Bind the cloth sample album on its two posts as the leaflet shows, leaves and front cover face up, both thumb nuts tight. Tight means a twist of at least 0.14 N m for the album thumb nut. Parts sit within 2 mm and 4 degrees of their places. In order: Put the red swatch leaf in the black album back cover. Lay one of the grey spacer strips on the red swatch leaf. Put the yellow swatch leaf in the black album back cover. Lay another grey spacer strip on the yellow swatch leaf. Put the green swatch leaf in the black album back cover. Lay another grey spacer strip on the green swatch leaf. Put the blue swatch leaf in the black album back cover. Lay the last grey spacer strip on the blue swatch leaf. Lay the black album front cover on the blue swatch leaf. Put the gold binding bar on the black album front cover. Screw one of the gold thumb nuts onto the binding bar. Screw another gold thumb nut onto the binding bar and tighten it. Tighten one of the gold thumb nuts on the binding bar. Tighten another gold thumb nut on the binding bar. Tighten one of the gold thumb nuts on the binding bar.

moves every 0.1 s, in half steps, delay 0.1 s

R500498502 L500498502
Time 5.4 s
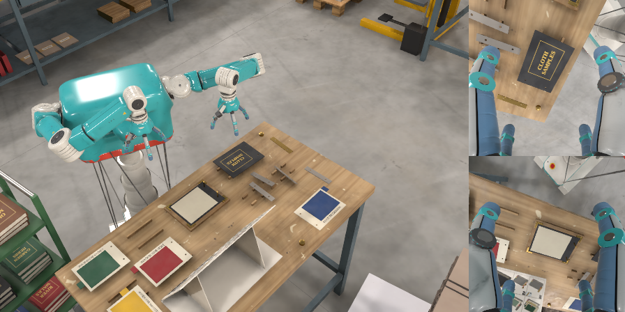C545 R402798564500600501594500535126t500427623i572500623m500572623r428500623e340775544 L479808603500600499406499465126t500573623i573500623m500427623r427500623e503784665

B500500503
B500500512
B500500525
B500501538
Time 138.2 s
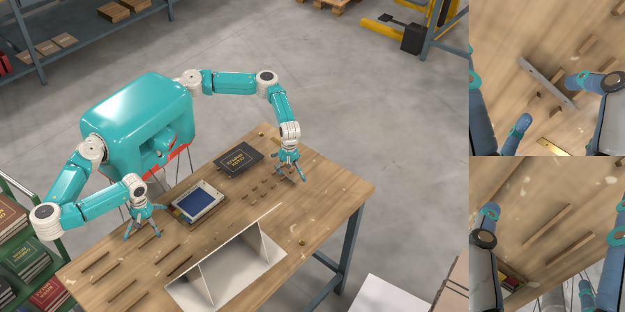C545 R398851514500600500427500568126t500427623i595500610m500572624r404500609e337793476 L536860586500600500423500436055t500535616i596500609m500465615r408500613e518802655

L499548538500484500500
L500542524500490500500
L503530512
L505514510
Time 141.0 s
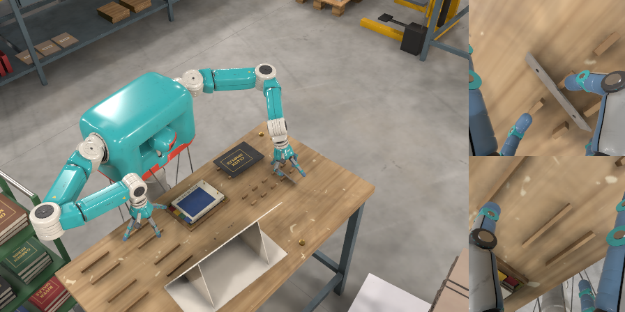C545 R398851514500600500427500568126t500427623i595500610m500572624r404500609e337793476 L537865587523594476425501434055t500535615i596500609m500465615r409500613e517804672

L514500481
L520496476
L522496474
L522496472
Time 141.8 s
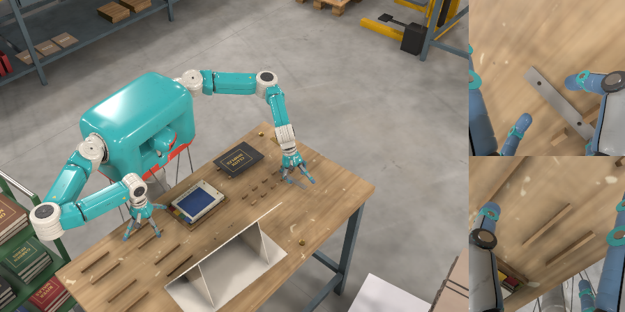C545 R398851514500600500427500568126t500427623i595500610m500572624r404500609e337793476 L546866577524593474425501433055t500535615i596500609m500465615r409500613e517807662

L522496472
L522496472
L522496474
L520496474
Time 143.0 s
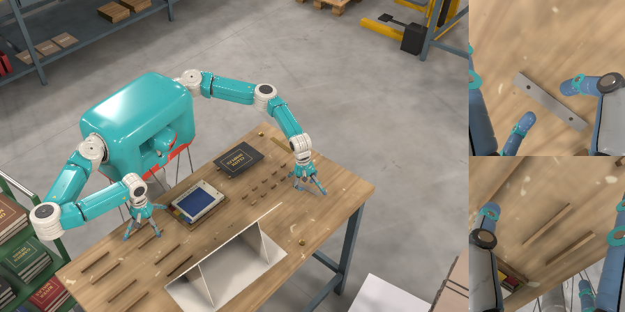C545 R398851514500600500427500568126t500427623i595500610m500572624r404500609e337793476 L553865565514598486424501435042t500528613i596500609m500473612r405500610e515807640

L487486507522504520500t500498499i499500501m500510495r501500500
L490490505513502511500t500502500i499500500m500504500r499500499
Lt500497499i501500499
L498496502502500502500t500492497i501500499m500504499r499500500
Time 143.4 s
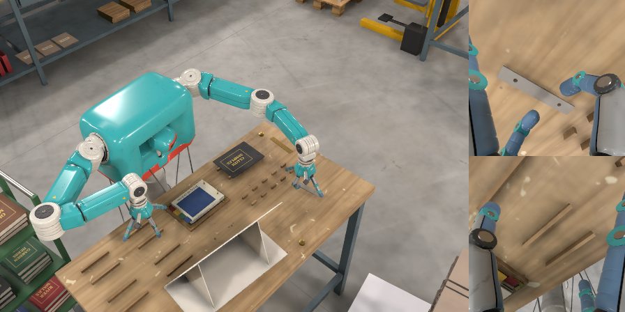C545 R398851514500600500427500568126t500427623i595500610m500572624r404500609e337793476 L550864567500600500423500436037t500529613i594500610m500478610r405500609e511805628

Lt500487494i499500501m500511494r504500504
Lt500499500i503500497m500499500r501500500
L500498502t500503502i503500497
L509510507498490500500r497500497
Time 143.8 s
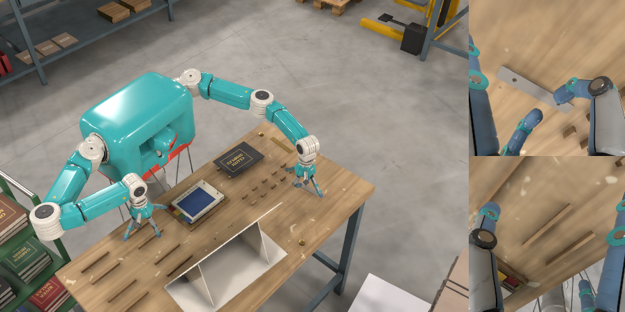C545 R398851514500600500427500568126t500427623i595500610m500572624r404500609e337793476 L551864567500600500423500436024t500520609i594500610m500482609r406500611e511805627

L517526515500480500500i503500497r497500497
L520538518500478500500
L517542515500480498500
L511534509
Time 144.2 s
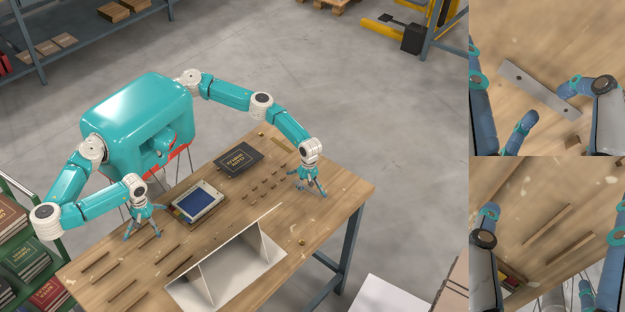C545 R398851514500600500427500568126t500427623i595500610m500572624r404500609e337793476 L554870570500600500432500427032t500523611i594500610m500477611r407500611e510808627

L502524504500496500500
L500512500
hold
Lm500499501r498500498
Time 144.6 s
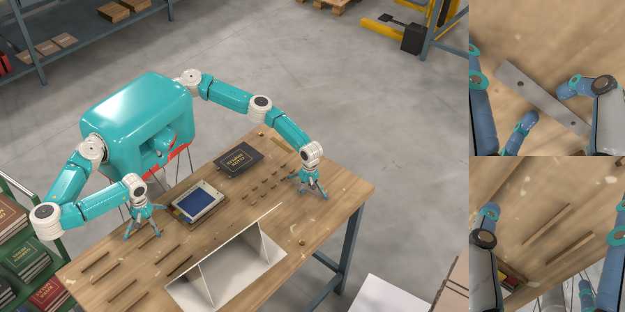C545 R398851514500600500427500568126t500427623i595500610m500572624r404500609e337793476 L555875570500600500434500425032t500523611i594500610m500478610r407500611e509811625

Lr497500498
Lr497500497
Lr497500497
Lt500496500i502500498m500503501
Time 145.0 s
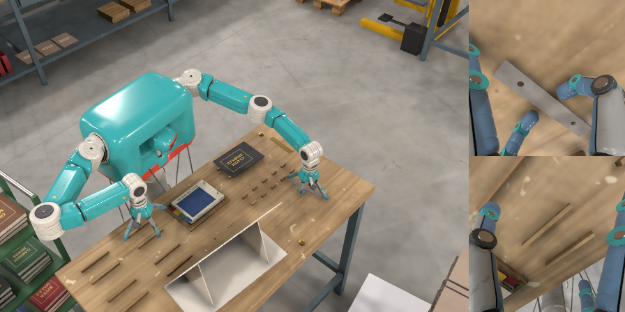C545 R398851514500600500427500568126t500427623i595500610m500572624r404500609e337793476 L555875570500600500434500425032t500523611i594500610m500477610r405500610e509811625

Lm500504501
Lt500496500
Lt500496501m500504501
Lm500504501
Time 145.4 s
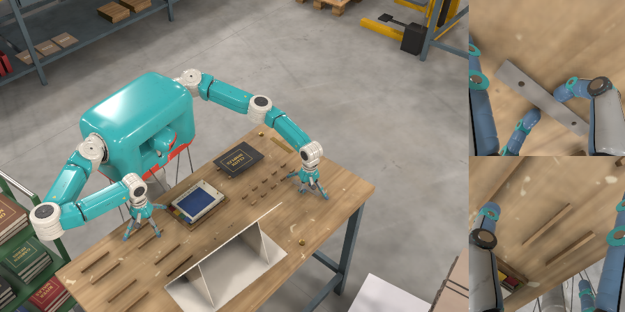C545 R398851514500600500427500568126t500427623i595500610m500572624r404500609e337793476 L555875570500600500434500425024t500519611i594500611m500481611r404500608e509811625

Lt500497500m500504500
Lt500496500m500505500
L498498502t500496500m500502500
L498496502t500500499i502500498m500502499r500500501
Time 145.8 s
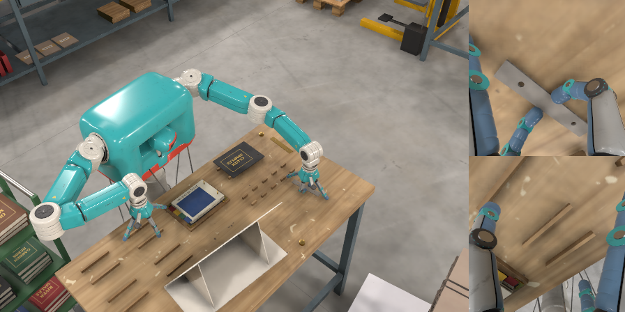C545 R398851514500600500427500568126t500427623i595500610m500572624r404500609e337793476 L555875570500600500434500425018t500515611i594500611m500484611r404500608e509811625

L498488502t500498497i499500500m500506496r503500503
L498476502i498500502r505500504
L498458502t500497498i497500503m500506497r507500506
L498446502i497500502r506500504
